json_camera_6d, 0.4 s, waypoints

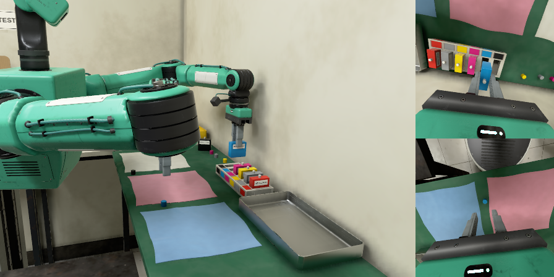R -118 83 941, -2 97 25, -34 -24 91, 34. L 99 13 1165, -3 97 23, -34 -22 91, 21. Base. Camera 428, 2 -97 -25
{"right": {"position": [-0.118, 0.083, 0.941], "rotation": [-0.941, 0.064, -0.331, -0.337, -0.242, 0.910], "gripper": 0.034}, "left": {"position": [0.099, 0.013, 1.165], "rotation": [-0.940, 0.054, -0.336, -0.339, -0.223, 0.914], "gripper": 0.021}, "base": [0.000, 0.000, 0.000]}

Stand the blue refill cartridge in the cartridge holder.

{"right": {"position": [-0.118, 0.082, 0.942], "rotation": [-0.941, 0.064, -0.331, -0.337, -0.241, 0.910], "gripper": 0.034}, "left": {"position": [0.100, 0.049, 1.173], "rotation": [-0.943, 0.057, -0.329, -0.333, -0.220, 0.917], "gripper": 0.016}, "base": [0.000, 0.000, 0.000]}
